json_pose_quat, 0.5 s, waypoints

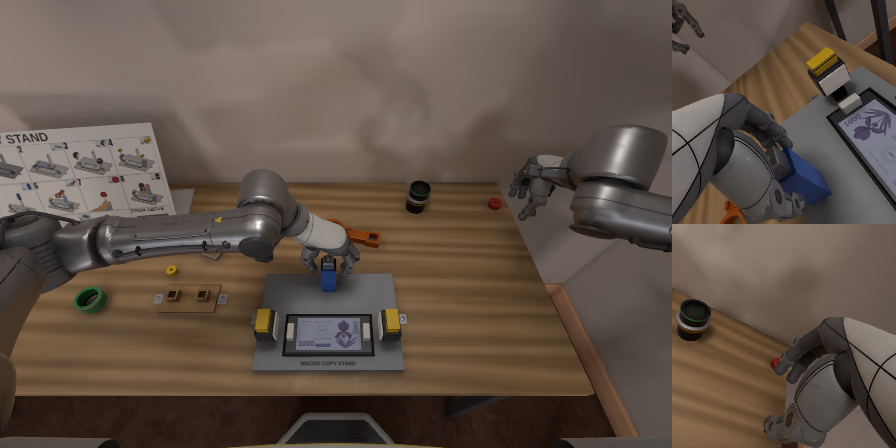R 553 -384 212, 0 1 -100, 97 -23 0, 46, tips 14 20 134, 26 82 136, 7 82 135, -11 43 71. L 462 14 104, 1 1 -100, -1 100 1, 49, tips 13 -18 134, 25 -84 136, 7 -83 135, -11 -43 69. Base. Head 0 52. Camera 131 -2 679, 62 0 -79, 0 -100 0
{"right": {"position": [0.553, -0.384, 0.212], "rotation": [0.003, -0.786, -0.619, -0.001], "gripper": 0.046, "thumb": [0.014, 0.020, 0.134], "index": [0.026, 0.082, 0.136], "middle": [0.007, 0.082, 0.135], "ring": [-0.011, 0.043, 0.071]}, "left": {"position": [0.462, 0.014, 0.104], "rotation": [0.004, -0.003, 1.000, 0.007], "gripper": 0.049, "thumb": [0.013, -0.018, 0.134], "index": [0.025, -0.084, 0.136], "middle": [0.007, -0.083, 0.135], "ring": [-0.011, -0.043, 0.069]}, "base": [0.000, 0.000, 0.000], "head": [0.000, 0.901]}

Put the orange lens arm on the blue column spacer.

{"right": {"position": [0.566, -0.317, 0.182], "ring": [-0.011, 0.044, 0.071]}, "left": {"position": [0.463, 0.019, 0.159], "rotation": [0.005, -0.016, 1.000, 0.007], "index": [0.025, -0.083, 0.136], "middle": [0.007, -0.083, 0.136], "ring": [-0.011, -0.043, 0.072]}}
